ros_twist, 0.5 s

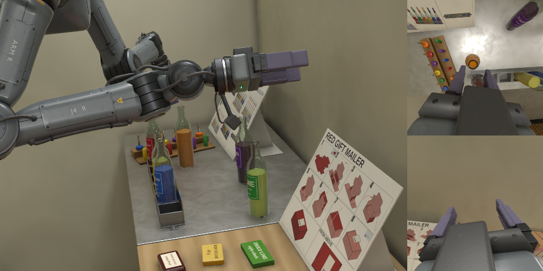R 460 -365 544, 99 -13 3, -13 -87 47, 94. L 320 590 260, 30 -7 -95, -23 -97 0, 44. Base. Camera 128 -1399 788, 13 94 -32, 98 -17 -9

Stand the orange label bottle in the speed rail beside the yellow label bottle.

right_twist: {linear: {x: 0.000, y: 0.000, z: 0.000}, angular: {x: 0.00, y: 0.00, z: 0.00}}
right_gripper: {position: 0.094}
left_twist: {linear: {x: 0.033, y: 0.005, z: -0.002}, angular: {x: -0.01, y: -0.05, z: -0.06}}
left_gripper: {position: 0.044}
cmd_vel: {linear: {x: 0.000, y: 0.000}, angular: {z: 0.000}}
